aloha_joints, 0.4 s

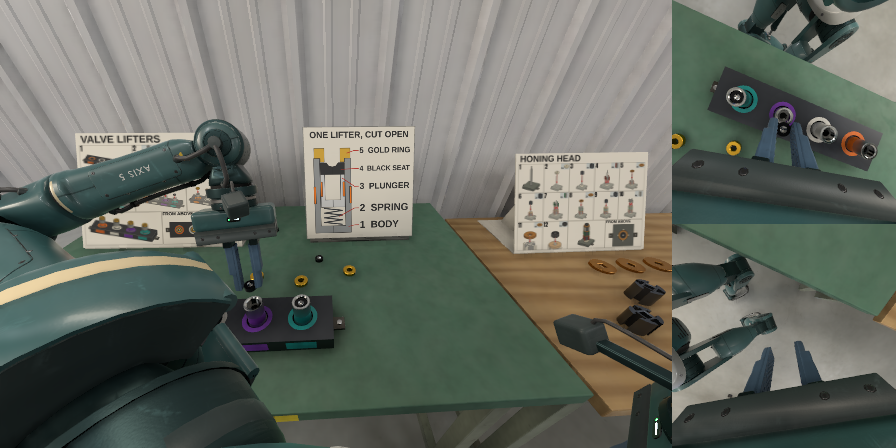R joints 96 37 -82 134 -78 95 17, 289 -100 66, 0 1 -100, 99 -17 0, 30. L joints 88 107 -66 136 -52 105 -88, 192 337 109, -20 -28 -94, -82 58 0, 19. Torso joints 287. Base. Head 42 33. Camera 96 60 385, 62 56 -55, 67 -74 0
[1.540, 1.866, -1.155, 2.379, -0.913, 1.834, -1.540, 0.17, 1.677, 0.647, -1.426, 2.330, -1.368, 1.654, 0.299, 0.27, 0.287, 0.000, 0.000, 0.000, 0.731, 0.576]

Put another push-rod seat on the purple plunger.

[1.533, 1.882, -1.166, 2.427, -0.917, 1.797, -1.524, 0.00, 1.677, 0.646, -1.426, 2.330, -1.368, 1.654, 0.299, 0.27, 0.287, 0.000, 0.000, 0.000, 0.730, 0.576]
